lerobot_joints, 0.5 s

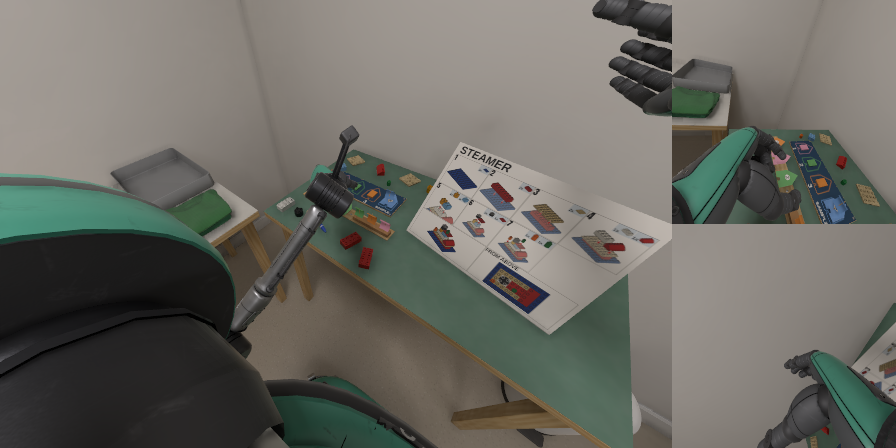R joints 70 44 -51 124 -162 61 -15, 553 -37 534, 58 80 15, 80 -53 -27, 96, tips 15 -12 123, 21 106 124, 4 106 125, -13 107 122, -28 104 102. L joints 3 14 -4 131 -26 -84 106, 496 307 230, 79 -10 -60, -10 -99 4, 29, tips 15 -16 124, 15 -78 126, 6 -44 74, -10 -40 66, -22 -39 60. Torso joints 303. Base. Head 34 44. Camera 97 46 578, 55 40 -73, 56 -83 -4
{"right_j1.pos": 70.4, "right_j2.pos": 43.7, "right_j3.pos": -51.4, "right_j4.pos": 124.1, "right_j5.pos": -162.4, "right_j6.pos": 61.0, "right_j7.pos": -15.5, "right_grip.pos": 100, "right_thumb_x.pos": 15.0, "right_thumb_y.pos": -12.0, "right_thumb_z.pos": 123.1, "right_index_x.pos": 21.1, "right_index_y.pos": 105.6, "right_index_z.pos": 124.2, "right_middle_x.pos": 4.0, "right_middle_y.pos": 106.3, "right_middle_z.pos": 125.3, "right_ring_x.pos": -12.5, "right_ring_y.pos": 106.7, "right_ring_z.pos": 121.6, "right_little_x.pos": -28.1, "right_little_y.pos": 104.4, "right_little_z.pos": 102.2, "left_j1.pos": 3.0, "left_j2.pos": 13.8, "left_j3.pos": -4.4, "left_j4.pos": 131.4, "left_j5.pos": -26.3, "left_j6.pos": -84.1, "left_j7.pos": 106.3, "left_grip.pos": 31, "left_thumb_x.pos": 15.2, "left_thumb_y.pos": -16.3, "left_thumb_z.pos": 124.0, "left_index_x.pos": 15.4, "left_index_y.pos": -78.0, "left_index_z.pos": 125.5, "left_middle_x.pos": 6.0, "left_middle_y.pos": -43.5, "left_middle_z.pos": 74.1, "left_ring_x.pos": -9.7, "left_ring_y.pos": -40.4, "left_ring_z.pos": 66.1, "left_little_x.pos": -21.7, "left_little_y.pos": -39.2, "left_little_z.pos": 59.7, "t1.pos": 302.6, "forward.pos": 0.0, "left.pos": 0.0, "turn_left.pos": 0.0, "pan.pos": 34.1, "tilt.pos": 43.9}

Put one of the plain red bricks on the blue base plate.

{"right_j1.pos": 70.5, "right_j2.pos": 43.6, "right_j3.pos": -51.3, "right_j4.pos": 124.0, "right_j5.pos": -162.3, "right_j6.pos": 61.0, "right_j7.pos": -15.5, "right_grip.pos": 100, "right_thumb_x.pos": 14.9, "right_thumb_y.pos": -12.0, "right_thumb_z.pos": 123.1, "right_index_x.pos": 21.1, "right_index_y.pos": 105.6, "right_index_z.pos": 124.3, "right_middle_x.pos": 3.9, "right_middle_y.pos": 106.3, "right_middle_z.pos": 125.3, "right_ring_x.pos": -12.6, "right_ring_y.pos": 106.7, "right_ring_z.pos": 121.6, "right_little_x.pos": -28.2, "right_little_y.pos": 104.3, "right_little_z.pos": 102.2, "left_j1.pos": -8.8, "left_j2.pos": 17.8, "left_j3.pos": -4.6, "left_j4.pos": 125.5, "left_j5.pos": -19.2, "left_j6.pos": -72.5, "left_j7.pos": 100.4, "left_grip.pos": 31, "left_thumb_x.pos": 15.3, "left_thumb_y.pos": -16.1, "left_thumb_z.pos": 124.0, "left_index_x.pos": 15.4, "left_index_y.pos": -77.6, "left_index_z.pos": 124.8, "left_middle_x.pos": 6.0, "left_middle_y.pos": -43.5, "left_middle_z.pos": 73.5, "left_ring_x.pos": -9.7, "left_ring_y.pos": -40.8, "left_ring_z.pos": 65.3, "left_little_x.pos": -21.3, "left_little_y.pos": -39.2, "left_little_z.pos": 59.0, "t1.pos": 302.2, "forward.pos": 0.0, "left.pos": 0.0, "turn_left.pos": 0.0, "pan.pos": 34.1, "tilt.pos": 43.9}
